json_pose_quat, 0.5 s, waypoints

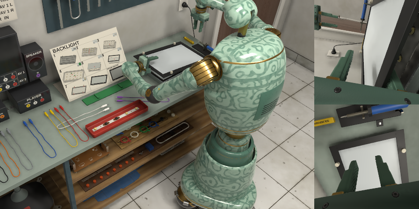R 609 -265 201, 0 0 -100, -100 -4 0, 34. L 595 89 98, 5 -98 -18, 1 18 -98, 50. Base. Camera -691 1236 1314, 54 -50 -67, -64 -77 6
{"right": {"position": [0.609, -0.265, 0.201], "rotation": [0.000, -0.722, 0.692, 0.000], "gripper": 0.034}, "left": {"position": [0.595, 0.089, 0.098], "rotation": [0.023, -0.015, 0.769, -0.639], "gripper": 0.050}, "base": [0.000, 0.000, 0.000]}

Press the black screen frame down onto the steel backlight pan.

{"right": {"position": [0.612, -0.264, 0.144], "rotation": [-0.021, -0.722, 0.692, -0.024], "gripper": 0.002}, "left": {"position": [0.594, 0.090, 0.098], "rotation": [0.024, -0.017, 0.769, -0.638]}}
